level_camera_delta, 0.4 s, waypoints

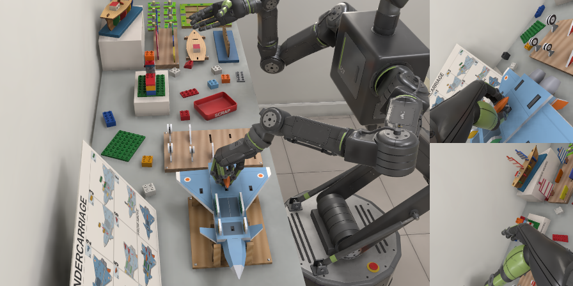R -17 737 1480, -60 -2 -80, -74 40 54, 96, tips 15 -12 123, 21 106 124, 4 106 125, -13 107 122, -28 104 102. L 46 960 972, -7 98 -20, 100 7 -4, 1, tips 15 -40 123, 23 -57 124, 7 -55 124, -10 -43 56, -22 -42 51. Base. Camera 1081, 1 65 76, 100 -2 0

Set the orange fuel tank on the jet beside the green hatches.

R500500500500500500500 L500503499501498501499t501494498i499503499m499503499r500500500l500500500 B500500500
